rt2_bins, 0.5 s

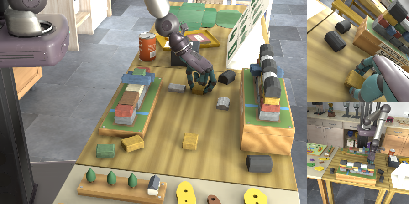R 580 -16 16, 0 0 -100, 91 -42 0, 32, tips 15 23 124, 24 70 125, 6 70 125, -10 40 62, -21 40 56. Base. Camera 332 -1174 627, 7 87 -49, 100 -8 0

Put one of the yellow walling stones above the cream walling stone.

0 86 110 170 128 128 137 209 128 129 127 128 128 128 128 128 128 128 129 126 128 128 126 128 128 128
